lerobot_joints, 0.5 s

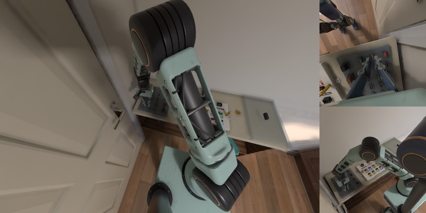R joints -55 41 -11 102 11 38 36, 371 363 68, 0 0 -100, -3 100 0, 14. Torso joints 440. Base. Camera -13 155 702, 52 15 -84, 28 -96 0
{"j1.pos": -55.0, "j2.pos": 40.8, "j3.pos": -10.7, "j4.pos": 102.5, "j5.pos": 11.3, "j6.pos": 37.7, "j7.pos": 36.3, "grip.pos": 10, "t1.pos": 439.6, "forward.pos": 0.0, "left.pos": 0.0, "turn_left.pos": 0.0}

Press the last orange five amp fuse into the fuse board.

{"j1.pos": -54.5, "j2.pos": 43.4, "j3.pos": -10.0, "j4.pos": 102.4, "j5.pos": 11.8, "j6.pos": 35.1, "j7.pos": 35.8, "grip.pos": 10, "t1.pos": 439.6, "forward.pos": -0.1, "left.pos": -0.1, "turn_left.pos": 0.0}
